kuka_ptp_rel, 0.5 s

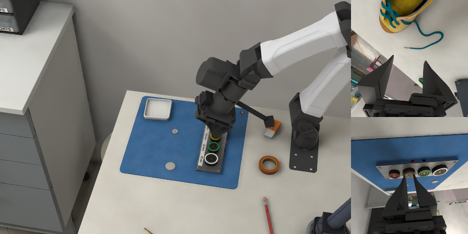R joints 10 -23 145 31 90 -1, 288 -261 32, 45 8 -89, -18 98 0, 19. L joints -5 -9 116 53 87 34, 342 294 108, 35 -1 -94, -59 77 -23, 75. Camera 187 709 1195, 14 -65 -75, -98 -19 -2

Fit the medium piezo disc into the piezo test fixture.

R: PTP_REL {A1 0.00, A2 1.60, A3 -1.16, A4 0.34, A5 0.00, A6 0.03}
R: GRIP(17.3)
